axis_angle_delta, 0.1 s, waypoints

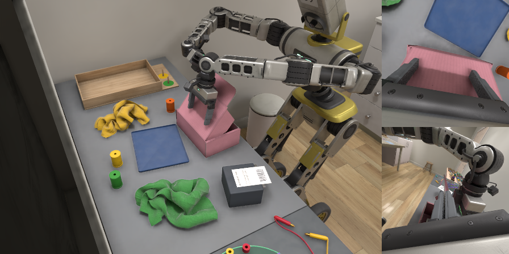R 450 -131 246, 5 100 -6, 78 0 63, 2. L 557 -61 139, 21 0 -98, 0 -100 0, 110. Base. Camera 1060 784 897, -37 -67 -64, -87 50 -2

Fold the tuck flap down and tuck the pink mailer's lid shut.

right position: 0.1 0.0 0.0; rotation: -0.46 -0.75 -0.47 0.5; gripper: 0.3
left position: -0.1 0.0 -0.1; rotation: 0.10 -0.99 -0.09 0.3
base: 0.0 0.0 0.0
